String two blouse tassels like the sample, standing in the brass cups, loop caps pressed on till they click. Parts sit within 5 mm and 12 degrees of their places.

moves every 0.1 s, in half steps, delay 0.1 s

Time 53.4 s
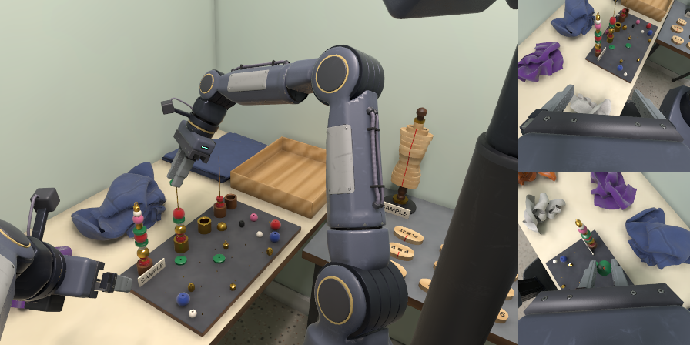C531 R456628448455586477455500589026e538553411 L440620365509576565599500486110e467547261

R503542499e499512516
R503560499
R503564499
R501554498502500501515
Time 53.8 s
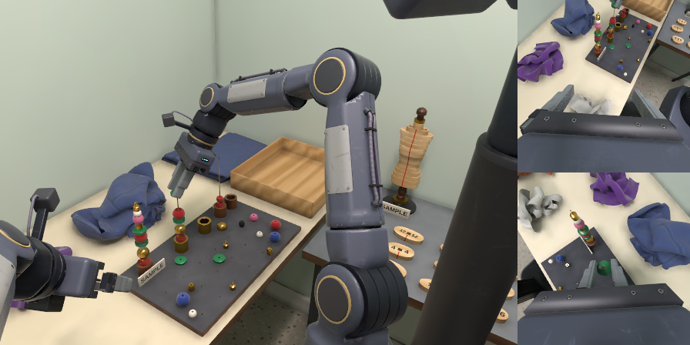C531 R456638448455586477455500589026e537556415 L440620365509576565599500486110e467547261

R503534499
R503514499
R501504498
hold
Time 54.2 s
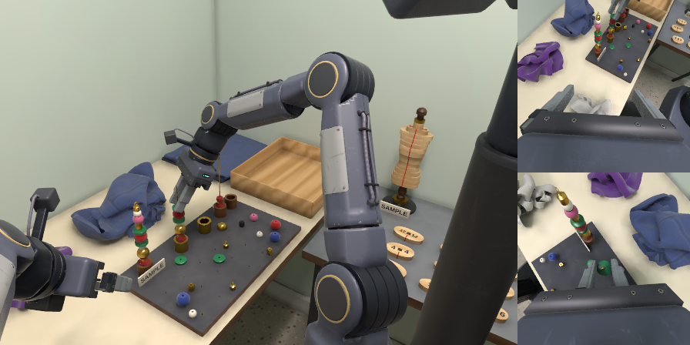C531 R456644448455586478455500589034e537557417 L440620365509576565599500486110e467547261

hold
hold
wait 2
R511496504
R524494510500500500487
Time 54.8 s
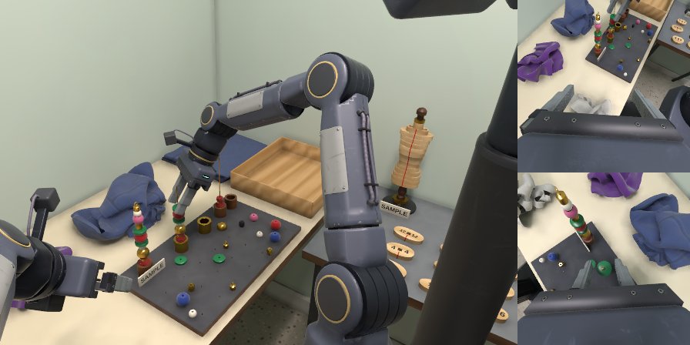C531 R456645448455586478455500589041e536558417 L440620365509576565599500486110e467547261

R538490514
R545490516
R546496506500496500500
R540508485500490500500
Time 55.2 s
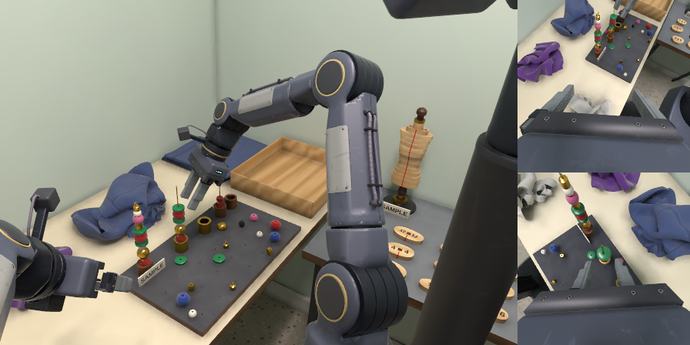C531 R464643451455586478455500589039e540556416 L440620365509576565599500486110e467547261

R536522457500484500500
R533536433500476500500
R522546415500474500500
R510550407500474500500
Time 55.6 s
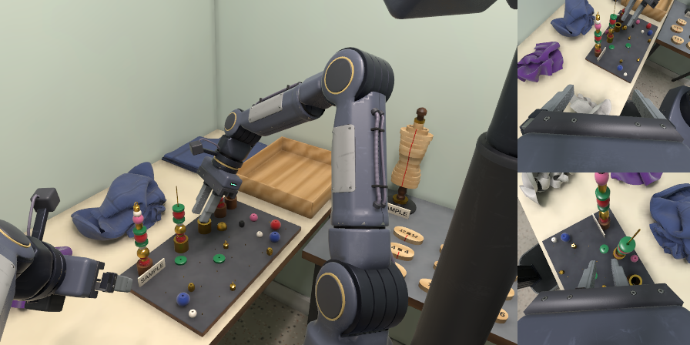C531 R471651439459586471441500581028e543554413 L440620365509576565599500486110e467547261

R501546410501476498500
R497546415501480498500
R494538431500486500500
R497530443500490500500
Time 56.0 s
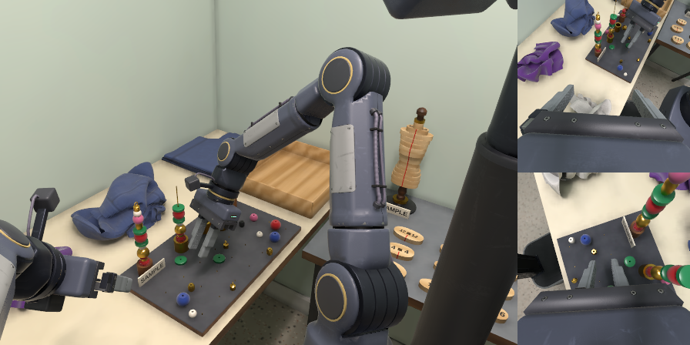C531 R471661422464587465430500572028e541555414 L440620365509576565599500486110e467547261

R497518461500492500500
R499510477
R502504488
hold
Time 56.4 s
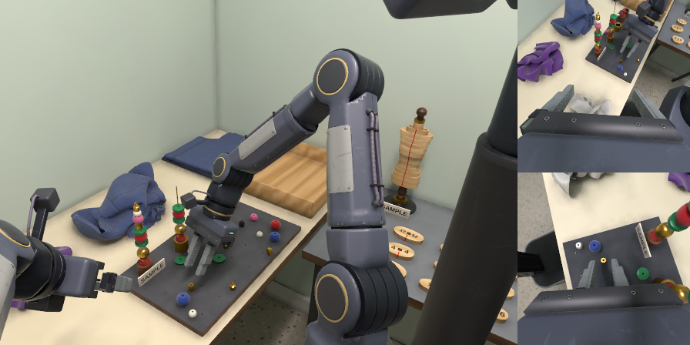C531 R470664416465587464428500569028e540556415 L440620365509576565599500486110e467547261

hold
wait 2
R495514494e495512515
R493532489
R490544486
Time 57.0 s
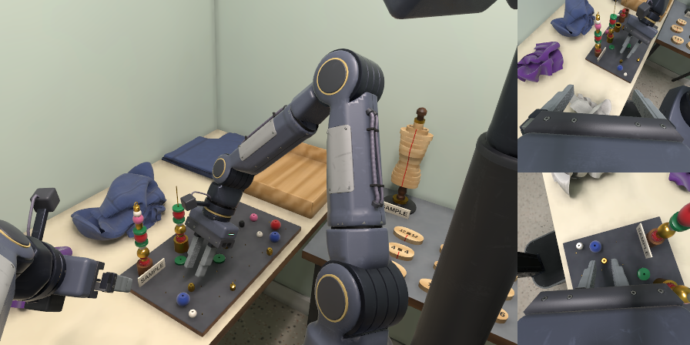C531 R470665416465587464428500569028e540556416 L440620365509576565599500486110e467547261

R490542486500500500482
R493530489
R497514495
hold
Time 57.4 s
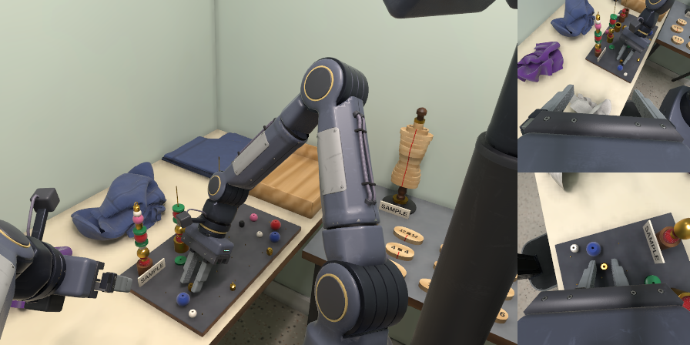C531 R468673413465586464428500569028e535561421 L440620365509576565599500486110e467547261

hold
R501498498
hold
R501498498500500500494
R501498498500500500504
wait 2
